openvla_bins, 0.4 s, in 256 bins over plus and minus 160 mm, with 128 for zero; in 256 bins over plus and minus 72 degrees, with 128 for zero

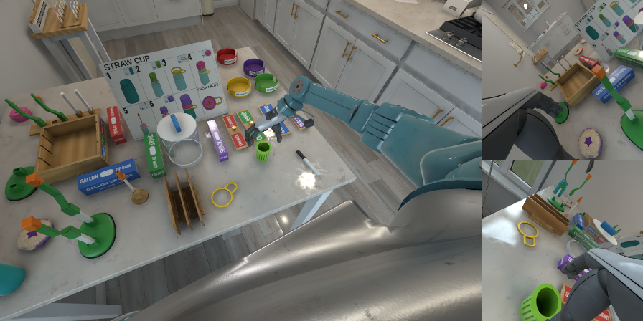R 84 -70 768, 0 58 82, -99 10 -7, 94, tips 15 -8 124, 21 101 126, 4 101 125. L -562 130 414, 0 57 82, 41 75 -52, 96, tips 15 8 124, 21 -102 125, 4 -102 126. Base. Camera 1569, 0 -57 -82

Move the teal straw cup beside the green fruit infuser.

128 128 128 128 128 128 249 128 128 128 128 128 128 128 128 128 84 184 152 128 129 129 254 128 128 128 128 128 128 128 128 128 128 128 128
